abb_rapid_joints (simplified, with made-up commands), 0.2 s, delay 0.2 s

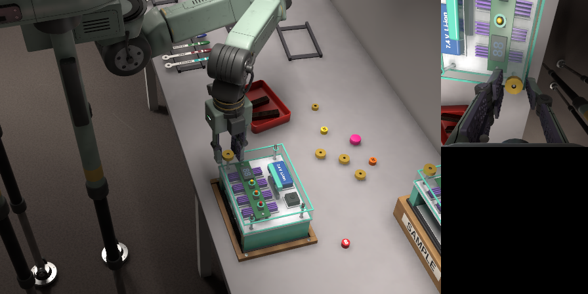R joints -7 99 70 131 70 99 135, 392 -292 126, 0 1 -100, -99 -14 0, 33. Torso joints 618. Base. Camera 110 -1181 1135, 20 66 -73, 96 -28 0
MoveAbsJ [-6.7,99.4,70.1,130.9,69.5,98.7,134.7], v10, fine, tool0;
g_MoveTo 33.2;
Set_torso [617.8];
Set_base [0.0,0.0,0.0];

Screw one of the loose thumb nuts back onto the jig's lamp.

MoveAbsJ [-9.9,107.7,73.4,131.0,65.8,90.1,87.9], v200, fine, tool0;
